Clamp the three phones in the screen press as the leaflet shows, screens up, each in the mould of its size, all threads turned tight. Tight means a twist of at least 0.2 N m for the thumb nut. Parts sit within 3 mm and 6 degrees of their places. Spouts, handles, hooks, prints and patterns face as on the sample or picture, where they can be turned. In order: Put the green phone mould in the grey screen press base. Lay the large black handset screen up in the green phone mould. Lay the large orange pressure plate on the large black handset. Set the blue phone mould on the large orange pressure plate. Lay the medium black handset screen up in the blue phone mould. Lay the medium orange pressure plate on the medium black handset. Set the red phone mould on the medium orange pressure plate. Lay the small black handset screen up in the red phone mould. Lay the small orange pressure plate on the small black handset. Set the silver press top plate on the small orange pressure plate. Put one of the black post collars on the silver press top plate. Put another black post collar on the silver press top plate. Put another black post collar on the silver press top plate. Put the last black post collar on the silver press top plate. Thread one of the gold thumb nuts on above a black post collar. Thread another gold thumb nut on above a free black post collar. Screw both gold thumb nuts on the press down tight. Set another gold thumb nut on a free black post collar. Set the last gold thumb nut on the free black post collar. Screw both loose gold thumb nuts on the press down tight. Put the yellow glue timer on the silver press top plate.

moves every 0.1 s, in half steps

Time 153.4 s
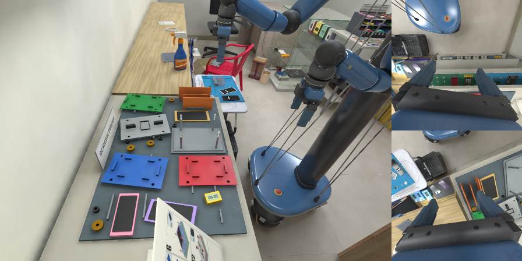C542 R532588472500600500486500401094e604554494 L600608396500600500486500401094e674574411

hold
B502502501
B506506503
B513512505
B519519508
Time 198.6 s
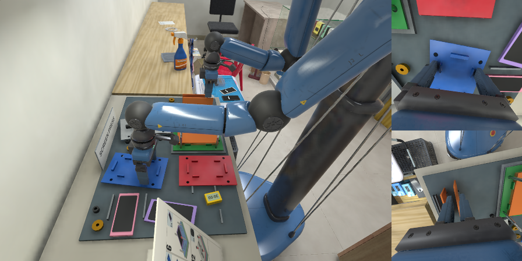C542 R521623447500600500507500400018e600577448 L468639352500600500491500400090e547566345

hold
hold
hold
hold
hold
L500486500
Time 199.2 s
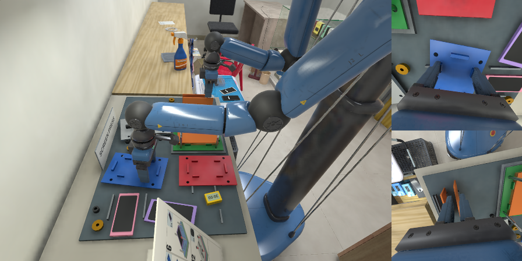C542 R520623447500600500507500400018e600577448 L469639352500600500491500400076e547566345

L502470501
L503444504502498501500
L511424510502496501500
L525418521499496502500
L542424533499496502500
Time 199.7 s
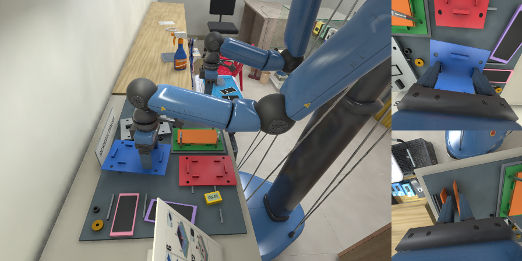C542 R520623447500600500507500400018e599577448 L473622355500600500494500400076e551568345

L557438548500494500500
L569454556500494500500
L575470561500494500500
L576482563501494498500
L578492564501494498500
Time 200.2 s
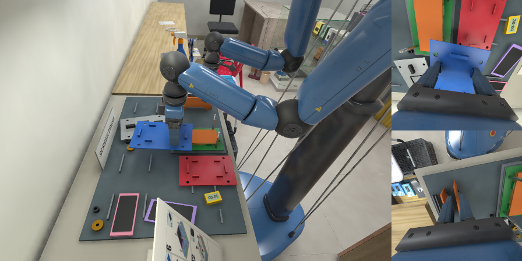C542 R520623447500600500507500400018e599577448 L492613371500600500500500400076e564573348

L580498565500494500500
L580502565502494501500
L579502563502494501500
L577502562
L573502560500496500500
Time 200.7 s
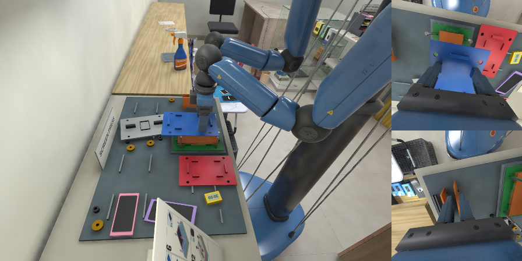C542 R521623447500600500507500400018e599577448 L513614389500600500505500400076e578576348

L555506547500496500500
L536508531
L517506515502498501500
hold
L500500500
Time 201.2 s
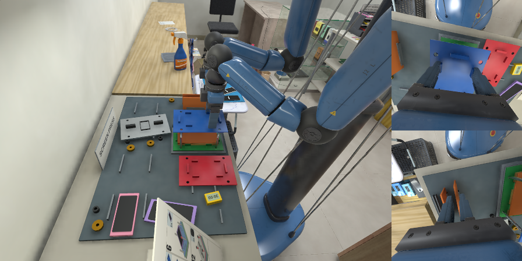C542 R520623447500600500507500400018e599577448 L520615394500600500507500400076e582577348

hold
hold
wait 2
L500502500
L502508501499500502500
L502510501
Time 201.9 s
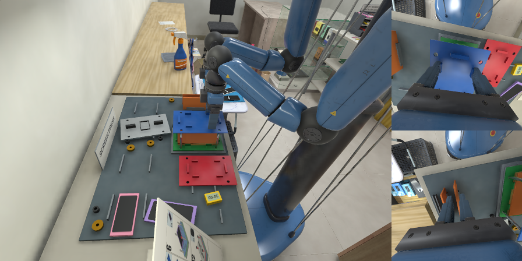C542 R520623447500600500507500400018e600577448 L520616394500600500507500400076e582577347

L500508500
L500506500
L500506500
hold
hold
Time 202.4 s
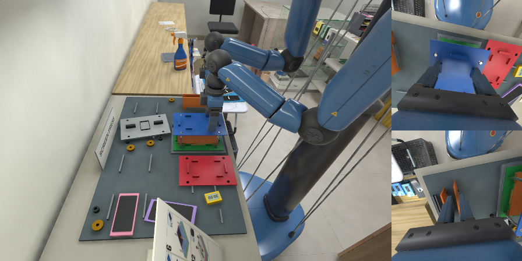C542 R520623447500600500507500400018e600577448 L520619394500600500507500400076e582577347

hold
L500522500
L500548500
L500558500
L500554500
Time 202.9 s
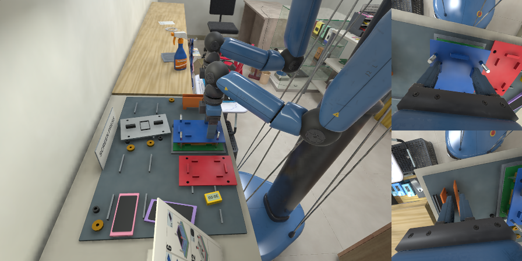C542 R520623447500600500507500400018e600577448 L520630394500600500507500400076e583577346

L500540500
L502522501
L502508501
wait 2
L501500498500500500510
L501500498500500500508
hold
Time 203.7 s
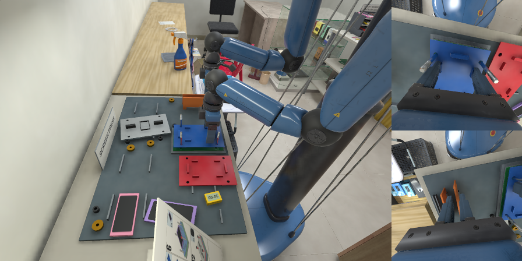C542 R521623447500600500507500400018e600577448 L520635394500600500507500400076e584577346

L500500500
hold
hold
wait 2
L500496500
L500476500
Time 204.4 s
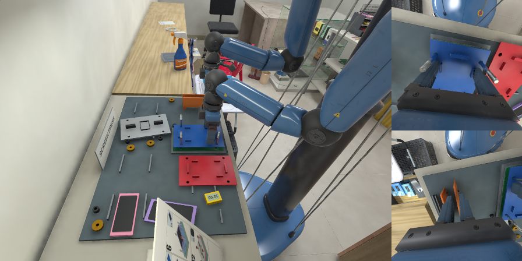C542 R521623447500600500507500400018e600577448 L520635394500600500507500400084e584577346

L499456497
L495460487
L489476472500502500500
L480490446501504498500
L470498421501506498497
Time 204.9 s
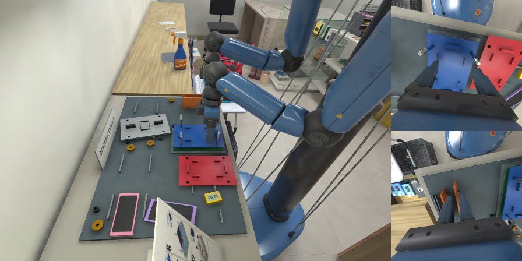C542 R521623448500600500507500400018e600577448 L518626388500600500505500400084e584577345

L465502407499508497500
L464504405499508497500
L464504405498508499500
L462504404498508499500
L462504404498508499500
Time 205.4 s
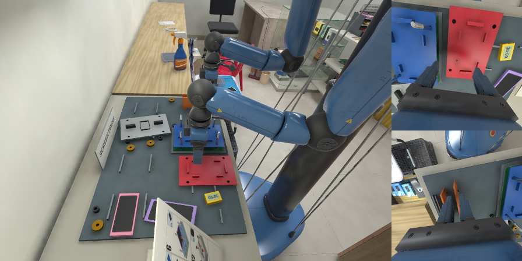C542 R521623447500600500507500400018e600577448 L508628362503600501498501400081e583577342

L462504404498508499500
L462504404498508499500
L462504404499508497500
L462504404499510497500
L461504406498510499500
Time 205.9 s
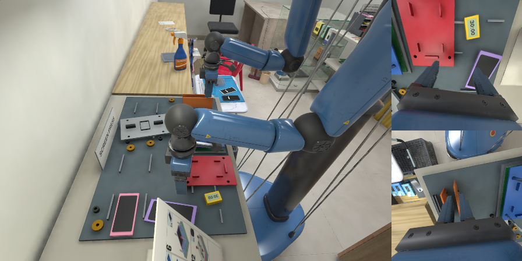C542 R521623447500600500507500400018e600577448 L498629335505600501489501401081e574576339

L463504411498508499500
L470506421498506499500
L478520445498504499500
L488532470
L495524487
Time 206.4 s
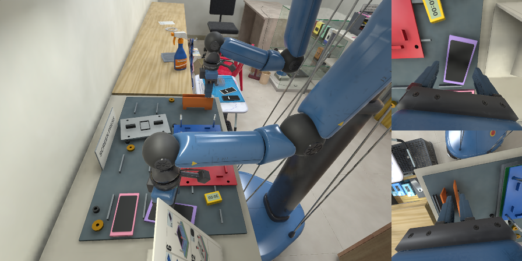C542 R520623447500600500507500400018e600577448 L491634317507600500484501401081e565574334

L499508497
hold
hold
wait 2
L500500500
hold
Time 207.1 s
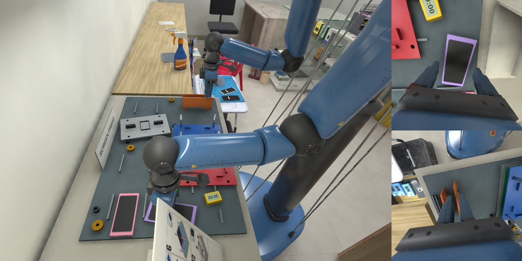C542 R520623447500600500507500400018e600577448 L490635317506600500485501401081e565574334

hold
L500512500500502500500
L502526501
L502526501
L500518500
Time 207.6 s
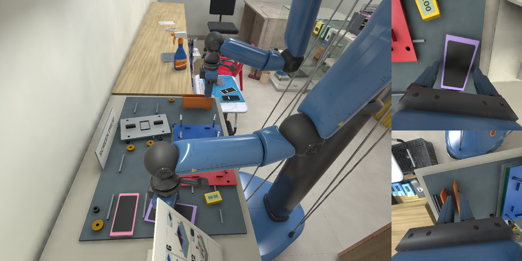C542 R521623447500600500507500400018e600577448 L491639317506600500484501401081e565574334

L500514500
L502512501
L502508501
hold
hold
L500500500500500500480
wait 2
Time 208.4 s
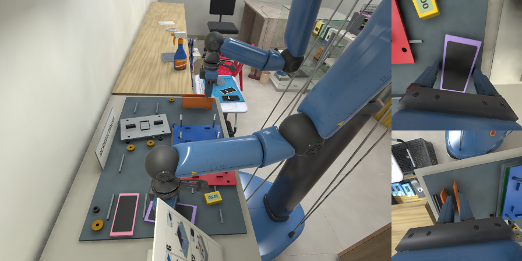C542 R521623447500600500507500400018e600577448 L491642317506600500484501401081e564574334

L500498500
hold
hold
hold
hold
L500486500500500500493
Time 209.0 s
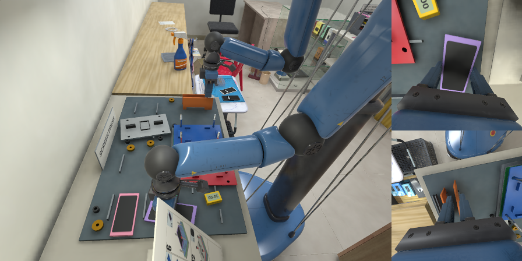C542 R521623447500600500507500400018e600577448 L491642317506600500484501401067e564574334

L500468500500500500504
L503442508500498500500
L506422521499494502500
L510416543499494502500
L518422564500492500500
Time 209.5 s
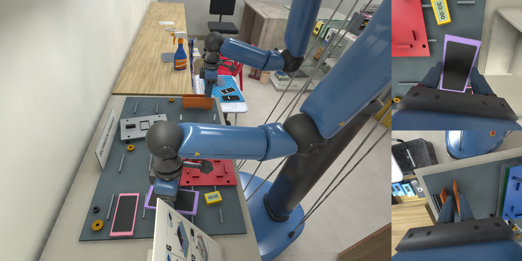C542 R520623447500600500507500400018e599577448 L492625322505600499487500401067e567574336

L521436581502492501500
L523452594501492503500
L525466599501492503500
L526476602502492501500
L525484603501492503500
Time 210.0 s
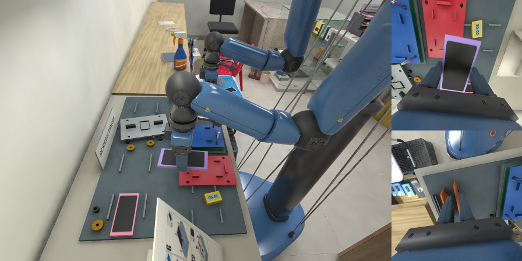C542 R521623447500600500507500400018e599577448 L498613347503600500495500400067e573576342

L526488606501492503500
L528492607503492504500
L526494606503492504500
L526494606502492501500
L525492605502494501500
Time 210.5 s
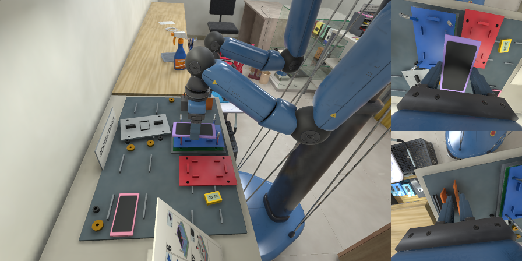C542 R521623447500600500507500400018e599577448 L506610376500600500503500400067e576576347

L523496591500494500500
L519506571501494498500
L512538548
L507568528
L504578511
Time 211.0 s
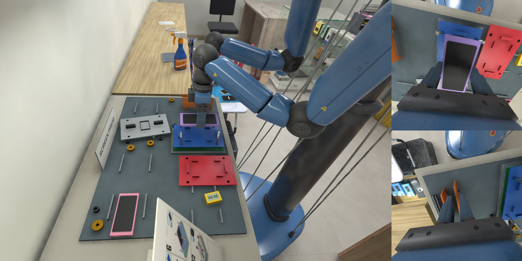C542 R521623448500600500507500400018e599577448 L510615393500600500506500400067e575576351

L501570503
L502542501
L502514501
hold
hold
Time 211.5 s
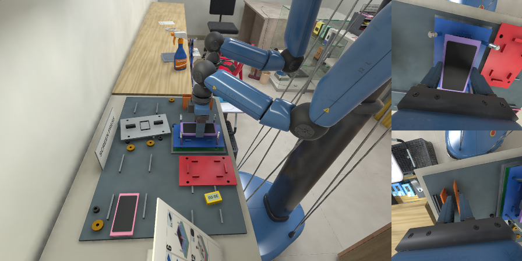C542 R521623447500600500507500400018e600577448 L510628394500600500506500400067e577576350

hold
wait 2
L500514500
L499526502
L499524502
L500516500
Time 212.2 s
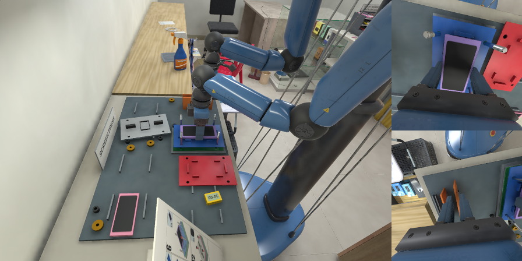C542 R521623447500600500507500400018e600577448 L510632394500600500506500400067e577576350

L500512500
L501512498
L500508500
hold
hold
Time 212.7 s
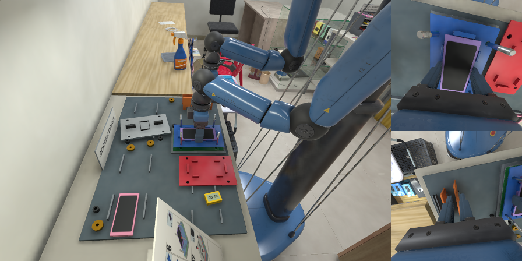C542 R521623447500600500507500400018e600577448 L510635394500600500506500400067e577576350

L500500500
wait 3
R500516500
R499530502
R499530502
R500522500
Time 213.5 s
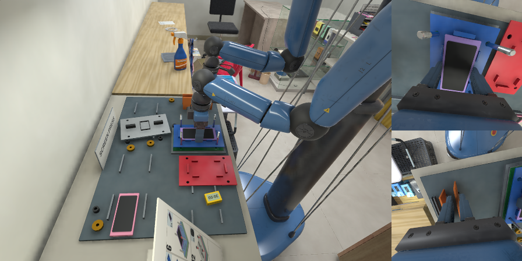C542 R520628448500600500507500400018e600577448 L510635394500600500506500400067e577576350

R501518498
R500514500
R500508500
R500502500
hold
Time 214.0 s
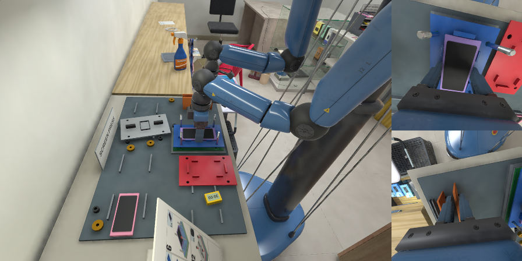C542 R520631448500600500507500400018e600576448 L510635394500600500506500400067e577576350

R500500500502500501482 L500500500500500500510
L500500500500500500508
hold
hold
hold
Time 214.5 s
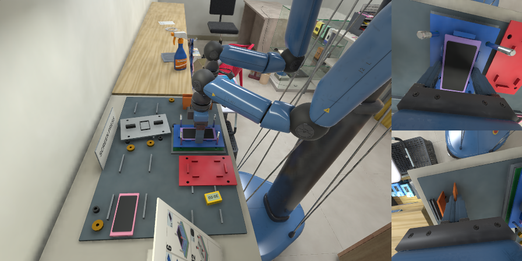C542 R520631447500600500507500400004e600576448 L510635394500600500506500400075e577576350

hold
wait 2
R500484500 L500476500502500501500
R499466497496500500500 L501448503508500502500
R501446480479500498500 L500426504528500502500
R501428456461500497500 L500414504547500503500
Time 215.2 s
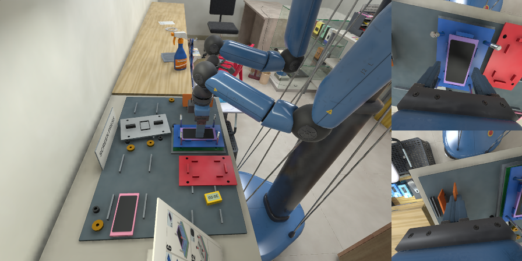C542 R520624446500600493507493400004e600577448 L510625395499599511506511401075e579577348

R500426427449500495500 L500410504558498504500
R500436404440500495500 L500408504559498502506
R499446393436498495500 L500418504550500502500
R499454388434500495500 L498436504537500502500
R499460393436500495500 L499464502520500501500
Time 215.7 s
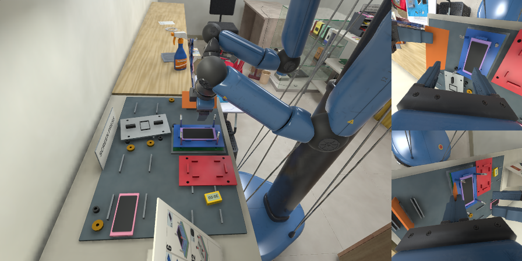C542 R520607420504581442506442419003e595577447 L510602395496584555506555417075e585578342

R499464402442500496500 L502488501
R500480427457500497500 L502498501
R500498453475502497500
R502506479489502499500
R501504494
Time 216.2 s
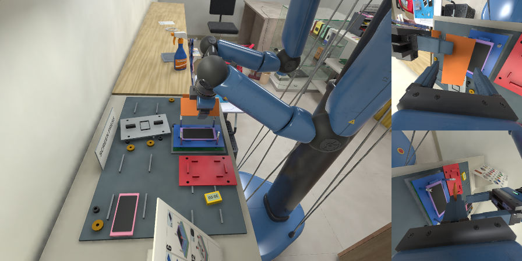C542 R520603403505558419504418442003e596577447 L510600396496582557506557418081e585578342

R500502500
hold
hold
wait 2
L500510509501500503500
L499520515
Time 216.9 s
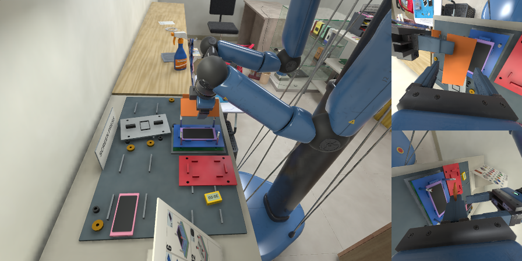C542 R520604403505558419504418442003e596577447 L510601396496582557506557418081e586578342

L500520513
L501514512
L499512511
L498510508502500501480
L500506504
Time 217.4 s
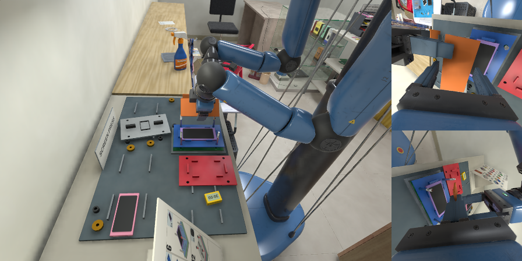C542 R520604403505558419504418442003e596577447 L510606400495581558505558419081e586578342

L502502501
hold
hold
hold
R500500500498500499515
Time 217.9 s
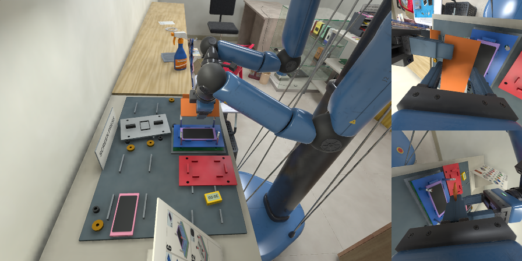C542 R520604403505558419504418442003e596577447 L510606400495581558505558419066e587578342

hold
R500498500500500500500 L500498500500500500494
hold
hold
hold
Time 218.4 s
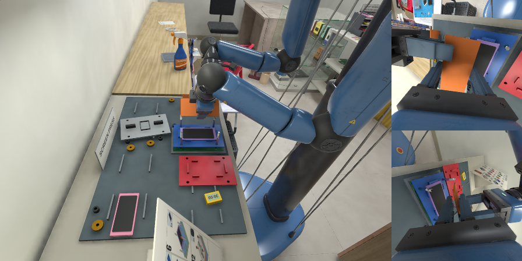C542 R520603403505557418504418443018e596577447 L510606400495581558505558419066e587578342

R501500503 L501502498497500501500
R500494509 L500512487489500499500
R499486520 L501526474477500498500
R497482539 L502534479457500497500
R495482556502500501500 L501536489440500495500
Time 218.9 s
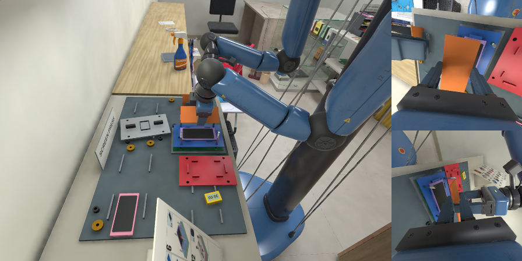C542 R520600410505558418504418443018e595577447 L510612395497593536506536407066e584577343

R495496575518500504500 L500536491435500493500
R493514592536500509500 L500536491438500494500
R493534597550500511500 L501546494461500497500
R496548596560502509500 L502556496
R498552595564502500500 L502540496
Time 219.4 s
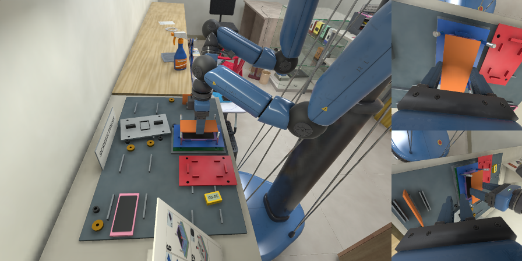C542 R518608435500586448508448415018e593577446 L510625394501600500507500400066e576576350

R499552593567502495497 L501514498
R498550592563502497500 L500502500500500500500
R497550588557500501500
R497552565546500502500 L499498502
R500548538530500501500
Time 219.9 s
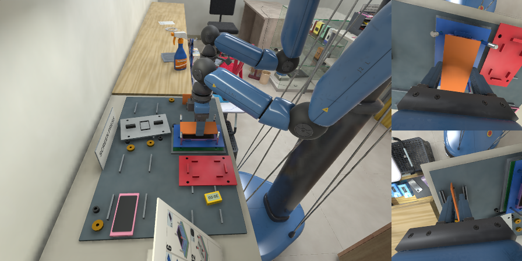C542 R517622456501600496506496400015e595577446 L510626394500600500507500400066e576576350

R501530516515500501500
R501510503
R500502500
hold
hold
hold
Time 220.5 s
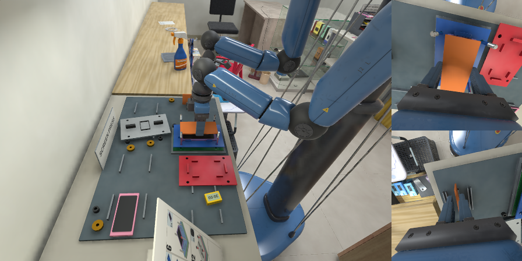C542 R517625457500600500506500400015e596577446 L510626394500600500507500400066e576576350

hold
L500518500
L500536500
L502532501
L502520501
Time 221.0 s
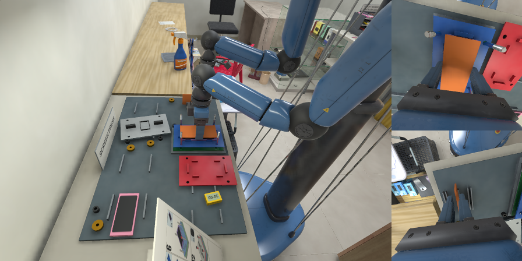C542 R517625457500600500506500400015e596577446 L510631394500600500507500400066e577576350

L500510500
L500504500
hold
hold
L500502500
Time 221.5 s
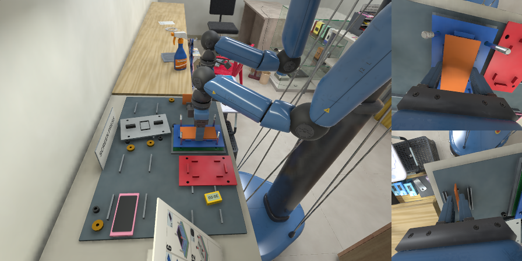C542 R518625457500600500506500400015e596577446 L510633394500600500507500400066e577576350

hold
hold
L500502500500500500510
L500502500500500500509
hold
hold
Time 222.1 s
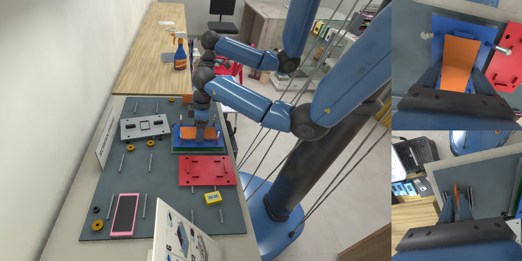C542 R517625457500600500506500400015e596577446 L510633394500600500507500400075e577576350

hold
L500498500
L501486498
L502468496
L509456482
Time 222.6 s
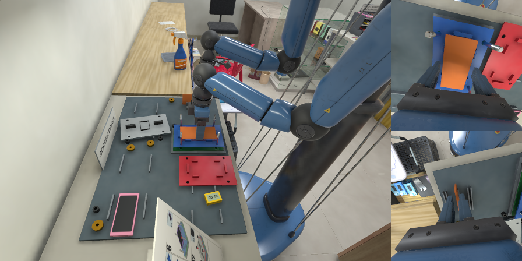C542 R517625457500600500506500400015e596577446 L510628393500600500507500400075e577576350

L520452459
L531454437
L538460427
L540466422498502499507
L540472417
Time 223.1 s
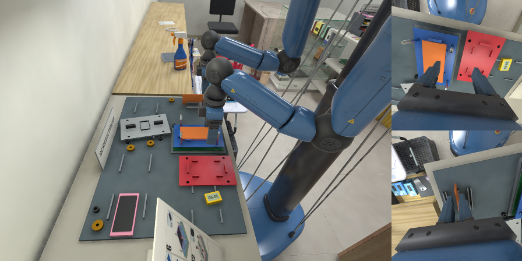C542 R518625457500600500506500400015e596577446 L520617375500600500506500400075e588578342

L538484421
L537504424
L531530437
L522558455
L513570473
